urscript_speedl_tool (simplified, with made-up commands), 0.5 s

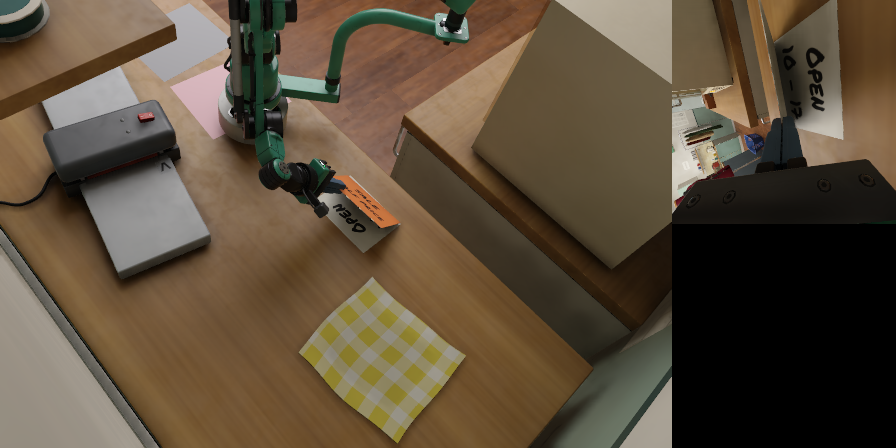R 126 879 610, 67 64 37, -47 75 -46, 0. Camera 947, 12 85 51, 99 -14 0

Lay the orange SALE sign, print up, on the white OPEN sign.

speedl(in_tool([0.000, 0.002, 0.001, 0.00, -0.01, -0.01]), a=5)
rq_move(195)
